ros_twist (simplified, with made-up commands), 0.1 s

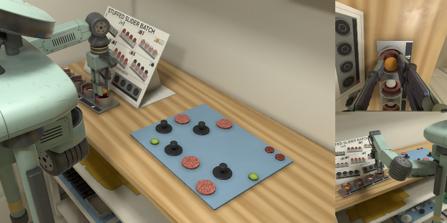R 534 304 75, 0 0 -100, -99 -11 0, 30. Base. Camera -61 -776 757, 54 64 -54, 77 -64 2

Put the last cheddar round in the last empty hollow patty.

twist: {linear: {x: -0.005, y: -0.002, z: -0.029}, angular: {x: 0.00, y: 0.00, z: 0.00}}
gripper: {position: 0.028}
cmd_vel: {linear: {x: 0.000, y: 0.000}, angular: {z: 0.00}}
